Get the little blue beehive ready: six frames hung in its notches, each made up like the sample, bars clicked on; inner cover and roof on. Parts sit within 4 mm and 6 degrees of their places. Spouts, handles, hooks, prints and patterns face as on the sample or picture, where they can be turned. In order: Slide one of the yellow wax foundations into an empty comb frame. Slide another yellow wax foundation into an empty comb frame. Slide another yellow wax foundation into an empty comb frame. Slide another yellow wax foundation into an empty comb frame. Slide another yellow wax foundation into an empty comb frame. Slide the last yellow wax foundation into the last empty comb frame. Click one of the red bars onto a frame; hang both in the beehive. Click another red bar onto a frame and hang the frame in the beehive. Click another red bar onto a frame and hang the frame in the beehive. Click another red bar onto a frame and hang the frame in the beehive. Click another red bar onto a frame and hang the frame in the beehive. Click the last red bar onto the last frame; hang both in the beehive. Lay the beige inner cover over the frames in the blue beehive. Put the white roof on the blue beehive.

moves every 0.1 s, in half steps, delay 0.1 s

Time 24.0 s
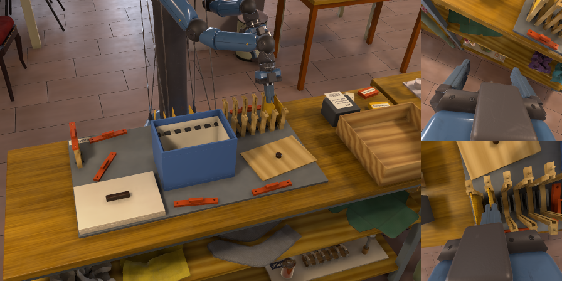C540 R568771627513590458404500471002e493724694 L570767717534577445415500447094e510745814

R500510502
hold
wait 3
R500498500500500500512
hold
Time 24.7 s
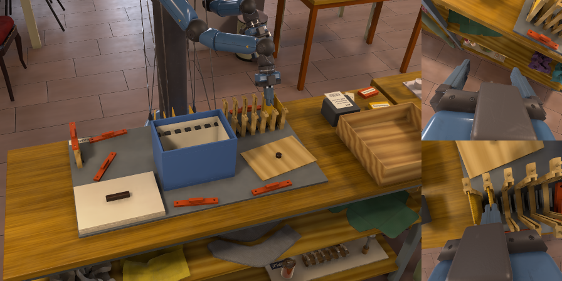C540 R568773627513590458404500471002e492724694 L570767717534577445415500447094e510745814

hold
hold
hold
hold
hold
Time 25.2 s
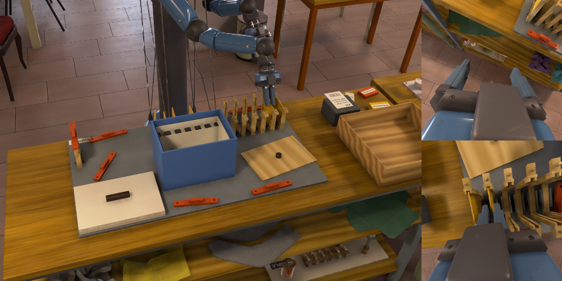C540 R568773627513590458404500471014e492724694 L570767717534577445415500447094e510745814

hold
R498480500
R498458500500500500503
R490440498
